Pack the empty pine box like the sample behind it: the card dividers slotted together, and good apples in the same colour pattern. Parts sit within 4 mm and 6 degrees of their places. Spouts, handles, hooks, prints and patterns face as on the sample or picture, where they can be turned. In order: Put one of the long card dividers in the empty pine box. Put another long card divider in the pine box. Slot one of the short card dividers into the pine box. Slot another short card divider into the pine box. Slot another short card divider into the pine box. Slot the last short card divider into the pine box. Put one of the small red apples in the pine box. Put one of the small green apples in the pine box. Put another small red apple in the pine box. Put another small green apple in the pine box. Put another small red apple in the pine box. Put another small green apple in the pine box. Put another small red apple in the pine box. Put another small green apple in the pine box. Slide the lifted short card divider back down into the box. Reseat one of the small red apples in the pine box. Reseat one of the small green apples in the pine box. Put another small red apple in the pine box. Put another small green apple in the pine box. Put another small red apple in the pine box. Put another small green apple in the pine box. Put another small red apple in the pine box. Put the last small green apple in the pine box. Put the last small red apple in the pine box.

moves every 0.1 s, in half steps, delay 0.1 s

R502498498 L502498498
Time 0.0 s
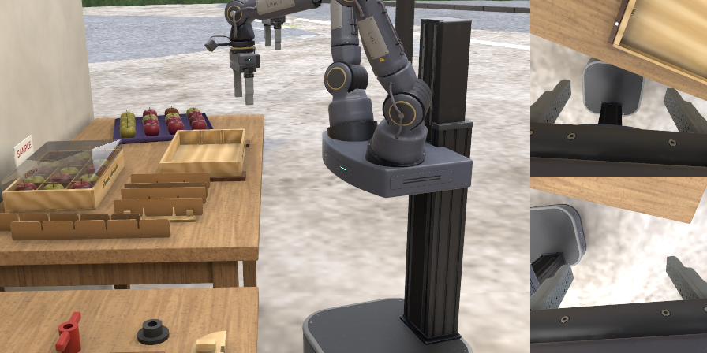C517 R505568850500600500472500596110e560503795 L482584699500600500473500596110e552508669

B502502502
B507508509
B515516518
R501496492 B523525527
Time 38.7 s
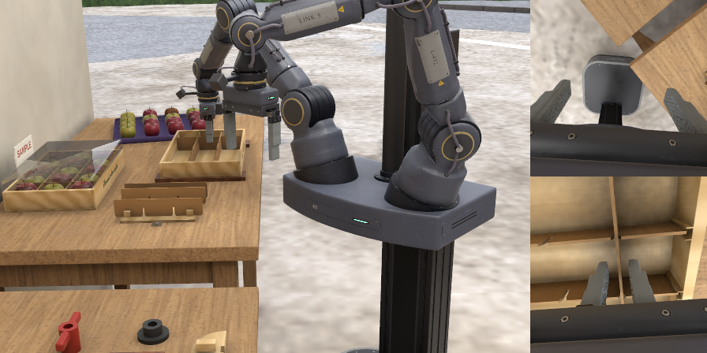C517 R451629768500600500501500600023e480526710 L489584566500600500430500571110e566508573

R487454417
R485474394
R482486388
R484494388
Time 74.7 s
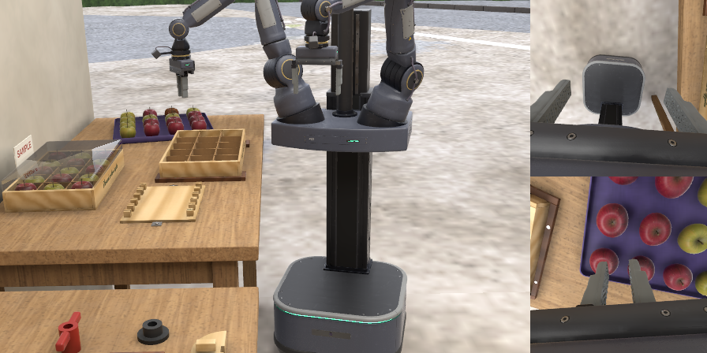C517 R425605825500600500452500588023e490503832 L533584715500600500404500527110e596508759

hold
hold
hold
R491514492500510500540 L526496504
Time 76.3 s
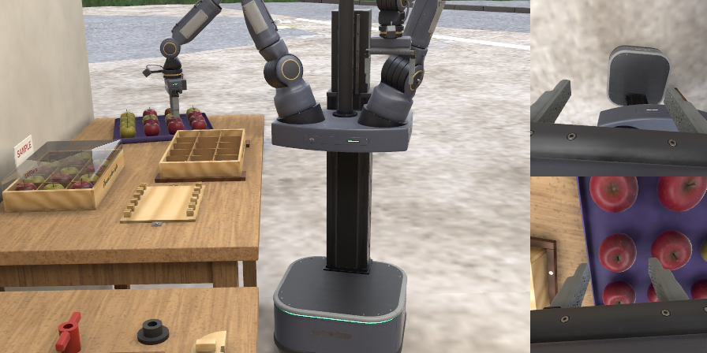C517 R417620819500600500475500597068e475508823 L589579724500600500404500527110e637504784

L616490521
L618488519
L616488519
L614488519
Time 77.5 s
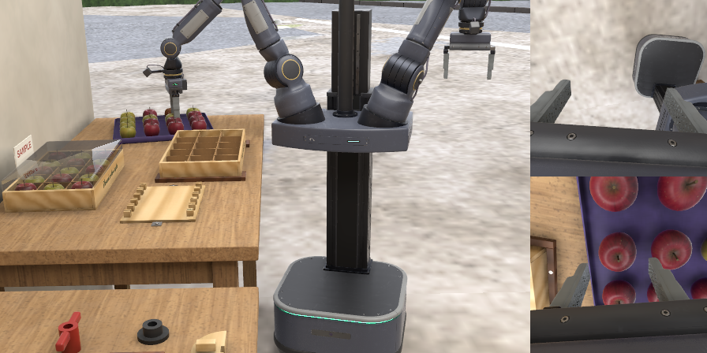C517 R418620819500600500475500597068e475508823 L645580734500600500404500527110e651513811

hold
hold
hold
R500500500
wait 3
R498516500
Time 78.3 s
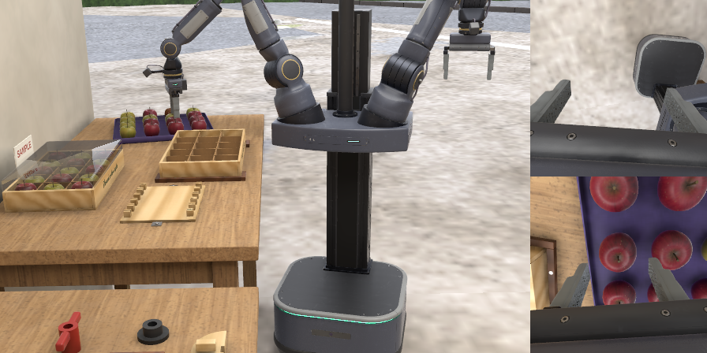C517 R418620819500600500475500597068e475508823 L645580734500600500404500527110e651513811

R496534499
R498550500
R500554500
R502548500
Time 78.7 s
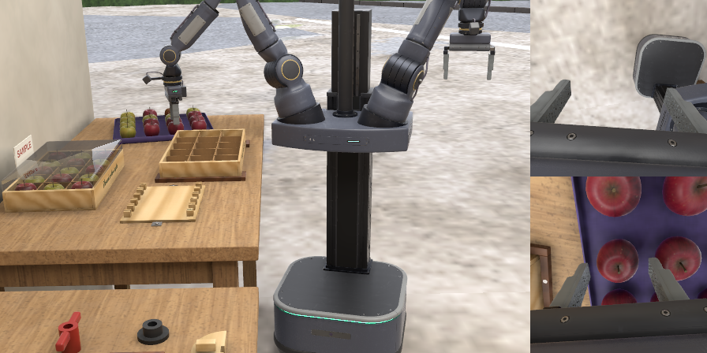C517 R417627819500600500475500597068e471511821 L644580734500600500404500527110e651513811

R502534500
R500516500
hold
R500498500
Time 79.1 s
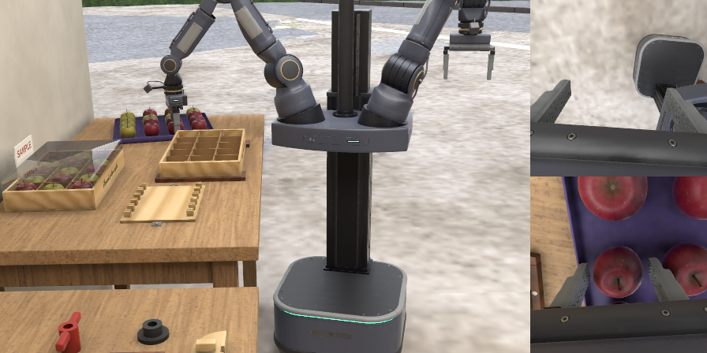C517 R417633819500600500475500597068e466514819 L644580734500600500404500527110e651513811

R502498500500500500480
hold
hold
hold
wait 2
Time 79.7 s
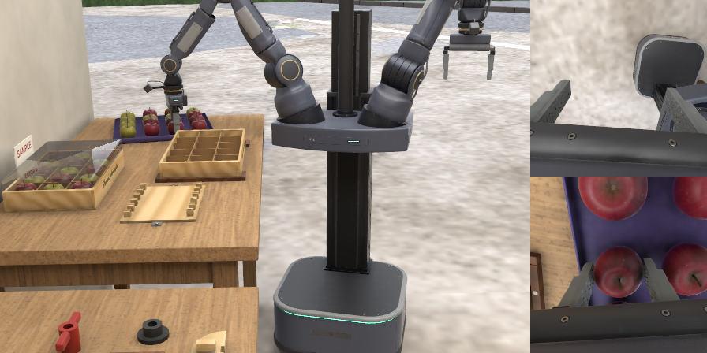C517 R417633819500600500475500597055e466514819 L644580734500600500404500527110e651513811

R500500500
R500500500500500500493
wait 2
R500478500
R501456496
R504438474
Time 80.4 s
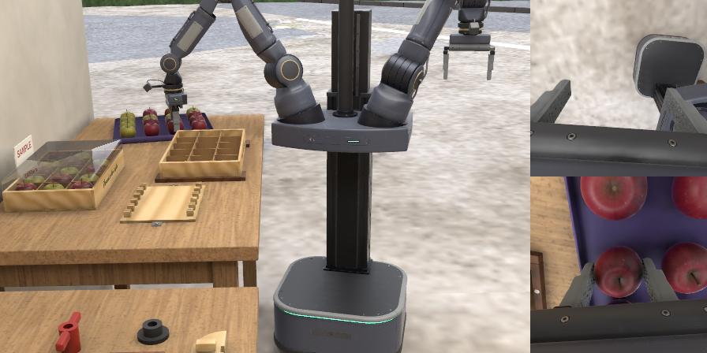C517 R417632819500600500475500597054e467513819 L644580734500600500404500527110e651513811

R509438447500498500500
R512452417500492500500
R512470399500488500500
R514482387500484500500
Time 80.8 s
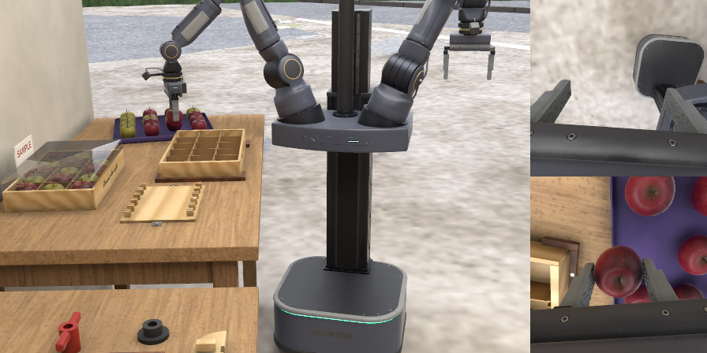C517 R419620806500600500472500596054e474509821 L645580734500600500404500527110e651513811

R514488387498482500500
R516490389498482500500
R514490387498484500500
R514490389500484500500
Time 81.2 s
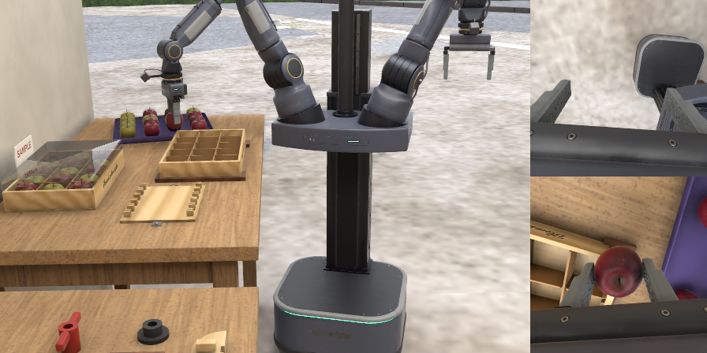C517 R422618783500600500461500592054e473510816 L644580734500600500404500527110e651513811

R515490385500482500500
R516490389500482500500
R514490389500484500500
R514490389498484500500
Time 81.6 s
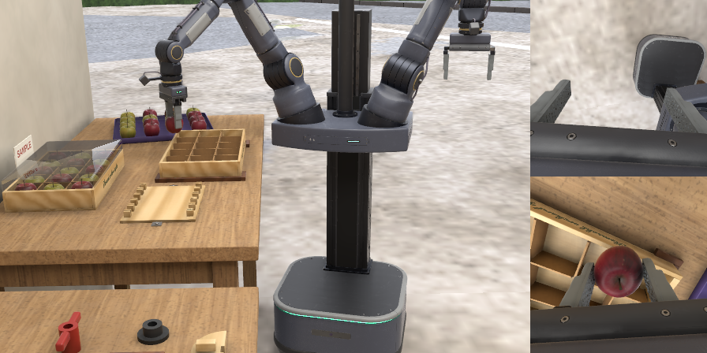C517 R425616760500600500450500587054e470512807 L644580734500600500404500527110e651513811

R514490389498484500500
R516490391498482500500
R516490389500482500500
R514492391500484500500
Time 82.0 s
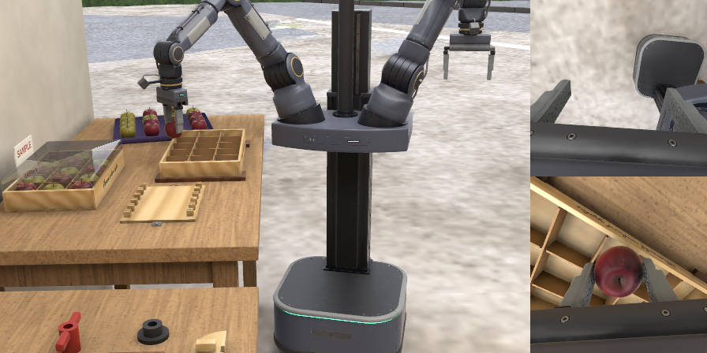C517 R427614740500600500441500581054e468518795 L644580734500600500404500527110e651513811

R513494393500484502500
R513500397498486502500
R513510407498490500500
R510530429498494500500
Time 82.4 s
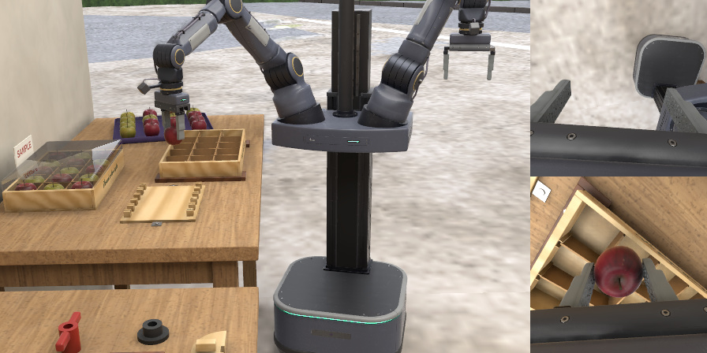C517 R430614715500600500432500573054e467526780 L645580733500600500404500527110e651513811

R506546452
R504548478
R501540494500500500500
R500524502
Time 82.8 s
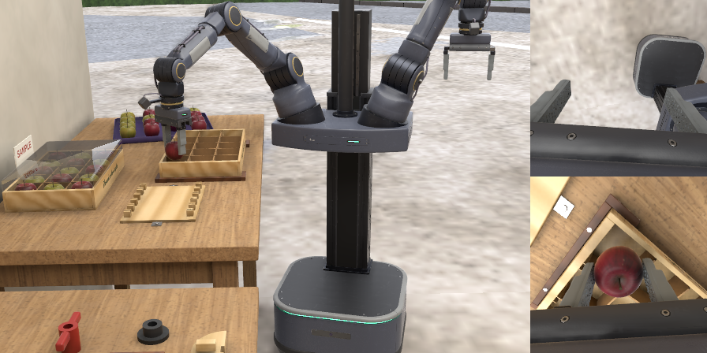C517 R431623706500600500430500572054e466535770 L645580733500600500404500527110e651513811

hold
hold
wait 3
R499496504
hold
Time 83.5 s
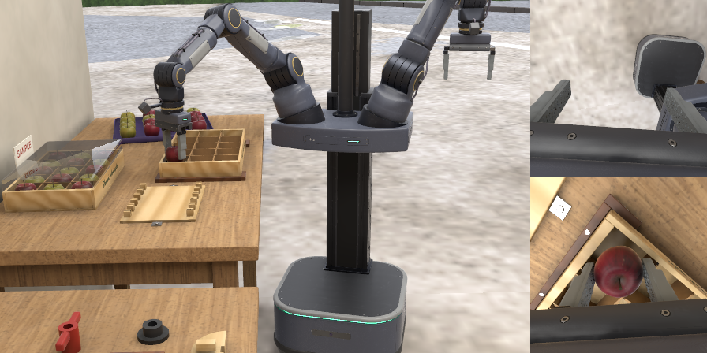C517 R431625706500600500430500572054e466536769 L645580734500600500404500527110e651513811

hold
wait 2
R502504500
R502508500
R502510502
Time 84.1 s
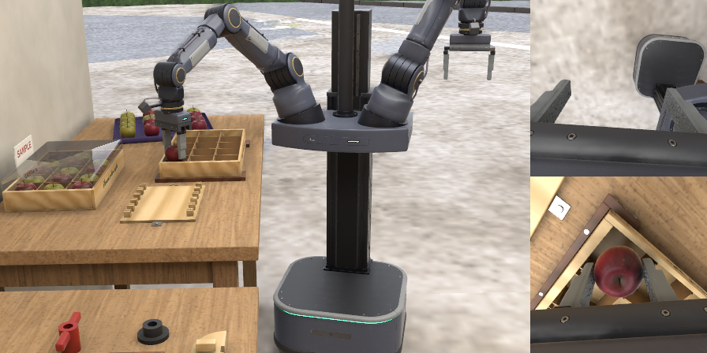C517 R431625706500600500430500572054e466536770 L645580734500600500404500527110e651513811

R502510502
R502510502
R502510502
R502512502
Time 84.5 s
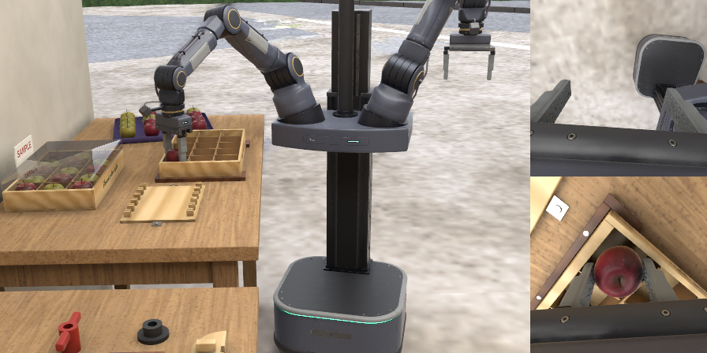C517 R431627706500600500430500572054e466537769 L645580734500600500404500527110e651513811

R502512502
R500510502
R500510502
R500510502
